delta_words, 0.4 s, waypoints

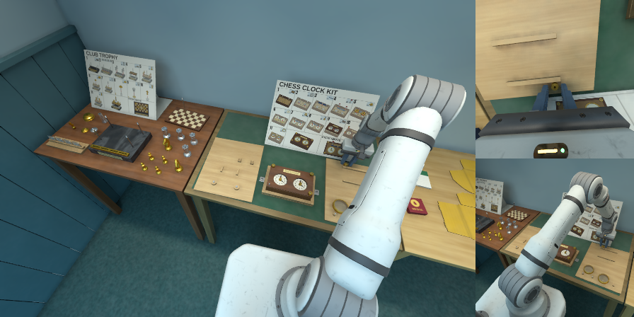R 491 736 550, 0 100 0, -95 0 30, 25. Base. Camera 764, 0 79 61, 100 0 0

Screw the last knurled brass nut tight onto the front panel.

R down 5 tipaway 0 close 16
